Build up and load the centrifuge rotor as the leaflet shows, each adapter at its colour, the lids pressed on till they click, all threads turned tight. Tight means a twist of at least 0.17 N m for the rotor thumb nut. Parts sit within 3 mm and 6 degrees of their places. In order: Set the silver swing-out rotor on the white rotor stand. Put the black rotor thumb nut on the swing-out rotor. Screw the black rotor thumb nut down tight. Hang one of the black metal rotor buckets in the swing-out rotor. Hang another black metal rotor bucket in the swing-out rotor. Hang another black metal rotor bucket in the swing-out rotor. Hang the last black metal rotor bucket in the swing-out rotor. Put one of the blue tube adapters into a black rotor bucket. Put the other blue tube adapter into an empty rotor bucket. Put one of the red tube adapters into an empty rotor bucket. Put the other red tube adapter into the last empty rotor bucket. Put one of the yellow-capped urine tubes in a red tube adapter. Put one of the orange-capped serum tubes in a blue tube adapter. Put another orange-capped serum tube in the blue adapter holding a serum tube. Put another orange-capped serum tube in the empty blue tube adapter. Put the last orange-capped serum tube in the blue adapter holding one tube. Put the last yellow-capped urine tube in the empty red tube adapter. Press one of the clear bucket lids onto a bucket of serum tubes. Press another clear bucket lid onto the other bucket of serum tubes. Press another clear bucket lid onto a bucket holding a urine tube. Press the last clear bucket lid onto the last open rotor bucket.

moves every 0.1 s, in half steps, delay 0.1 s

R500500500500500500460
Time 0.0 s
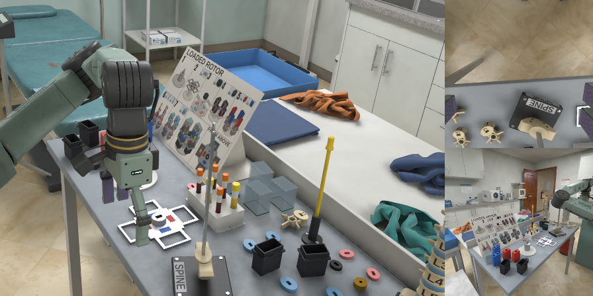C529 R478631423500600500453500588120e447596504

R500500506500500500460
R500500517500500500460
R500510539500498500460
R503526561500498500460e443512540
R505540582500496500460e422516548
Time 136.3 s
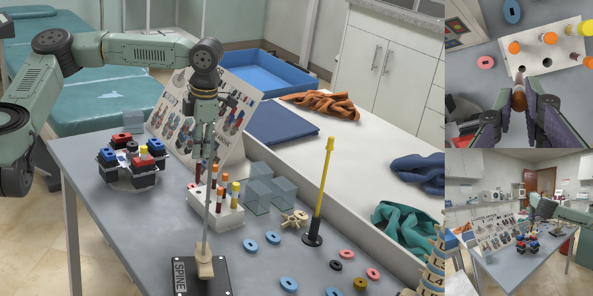C529 R505651532500600500530500405013e417603544

R439452568
R441466567
R445474561
R445478556
R446482558500500500500
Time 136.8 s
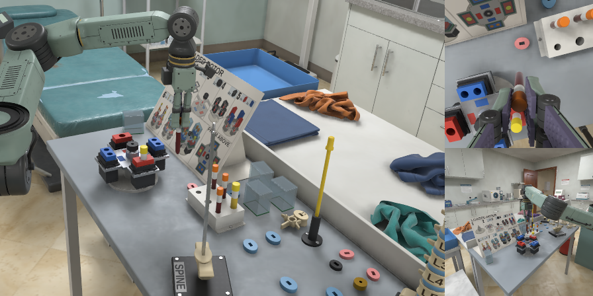C529 R490641547500600500530500405013e404601543

R445486561
R445492561
R458504545
R476512527
R493512509
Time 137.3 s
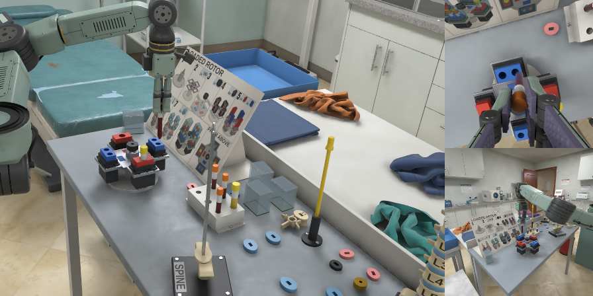C529 R478639561501600500530500405013e393602541

hold
hold
hold
R500506500501500502500
R501514502
R501520502501500502500
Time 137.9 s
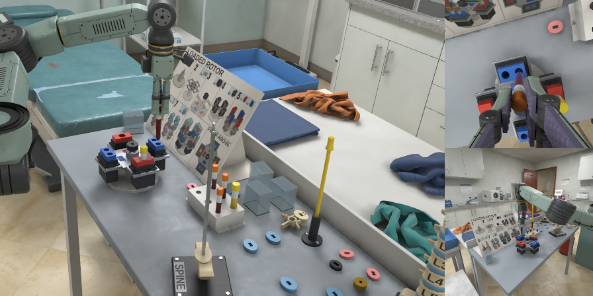C529 R477641562499600500530500405013e392603541

R503524501
R502530499
R500538500
R498546501
R498552501
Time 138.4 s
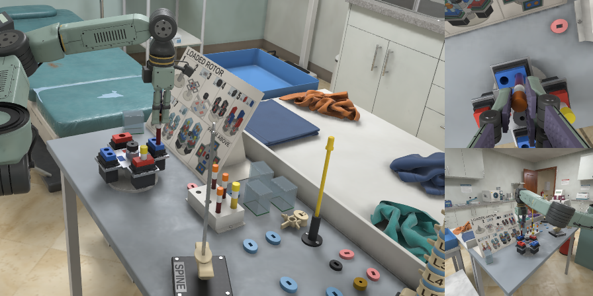C529 R477648562499600501530501404013e392606542

R500554500
R500548500
R500536500
R500524500
hold
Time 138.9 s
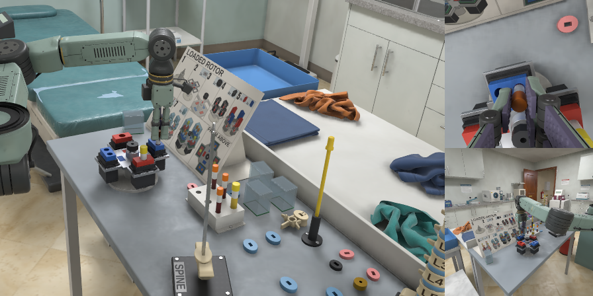C529 R477660562499600500530501405013e390612543

R500504500
hold
hold
R500500500500500500513
hold
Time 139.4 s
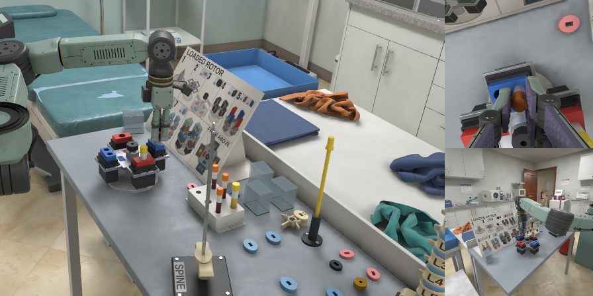C529 R477661562499600501530501405014e390613544

hold
R500500500
hold
R500492500
R500480500500500500511
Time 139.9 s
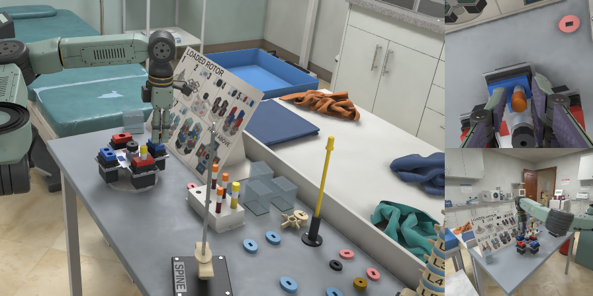C529 R477661562499600501530501405027e390613543

R502456499500506500500
R505434496498514501500
R520426486498524501500e526442490
R544438470500532500500e542444492
R565466457500538500500
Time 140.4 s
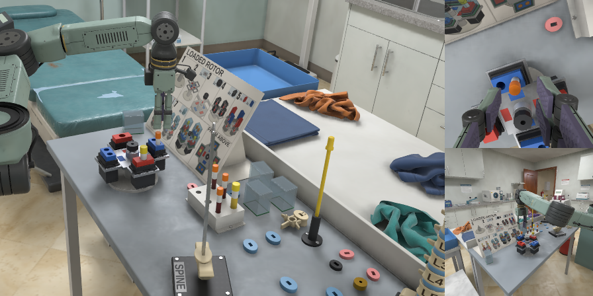C529 R480647560499600500518500402038e393606542

R579498449500540500500
R582520446500540500500
R583528443499538498500
R580528446499538498500
R580528446499538498500
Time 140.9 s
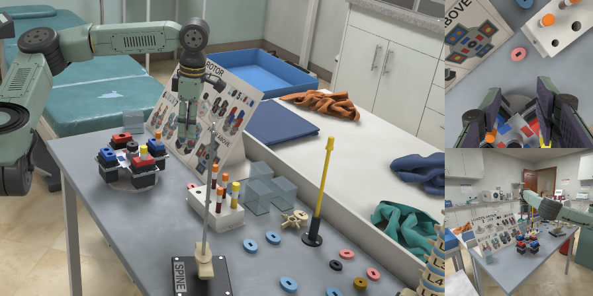C529 R500648547499600500484500401038e409603544

R579526449499538498500
R573526451499534498500
R556520462500526500500
R539512474500518500500
R520506486501510497500
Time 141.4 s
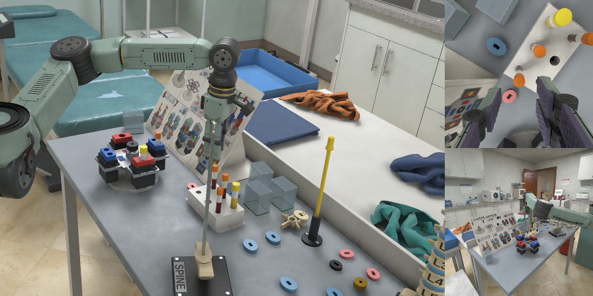C529 R517654535499600500456500410038e428607543

hold
hold
R500500500500500500500
R500500500
R498502501
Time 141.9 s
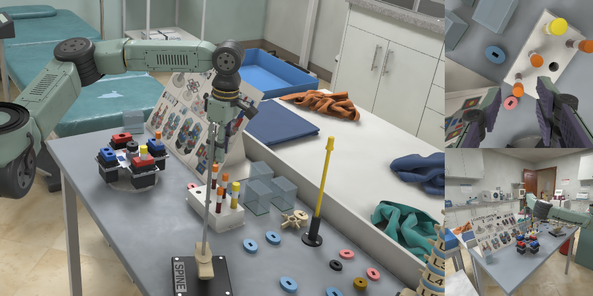C529 R519655534500600500453500412038e430607543

R497508503
R495516504
R491528506
R490538506
R491544506
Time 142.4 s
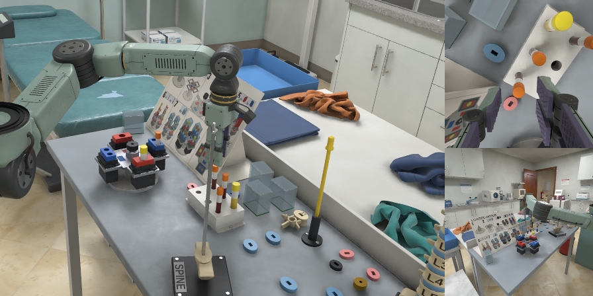C529 R518659535500600501453500411038e429609544

R494542502500500500485
R498532501
R500522500
hold
R500504500
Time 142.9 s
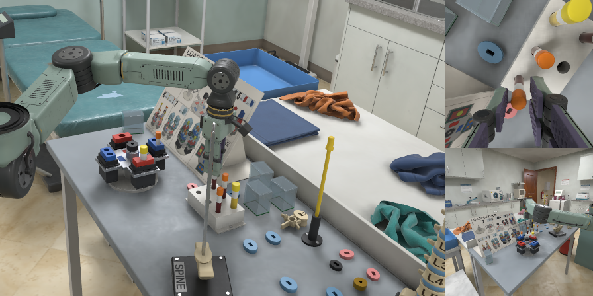C529 R517668535500600501453500411022e427613545

R500500500500500500489
hold
hold
hold
hold
R500500500500500500497
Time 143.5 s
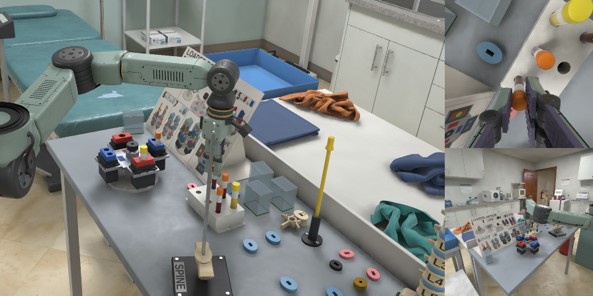C529 R517668535500600500453500411014e427613545

hold
hold
R500486500
R498466501
R498434501
R495410504
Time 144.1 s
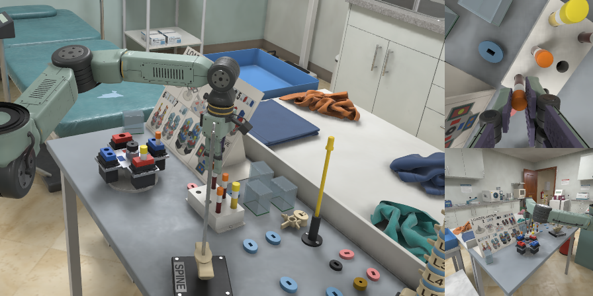C529 R517665535500600501453500412013e427612545

R479402517500508500500
R455410533500516500500
R432426551498524501500
R417438561498528501500
R412448565500530500500
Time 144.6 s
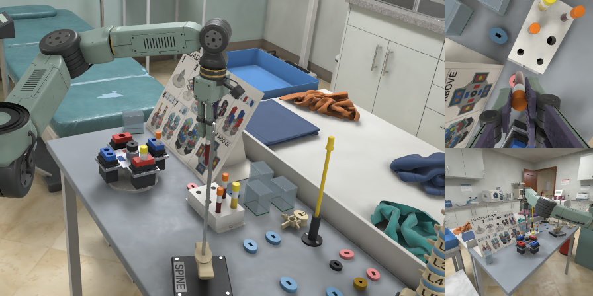C529 R509643541500600500445500416013e421603543

R412450565501530502500e426480493
R414450565501528502500e432470486
R414450565501528502500e436474485
R412458565500530500500e442490489
R420478558500528500500e447498491
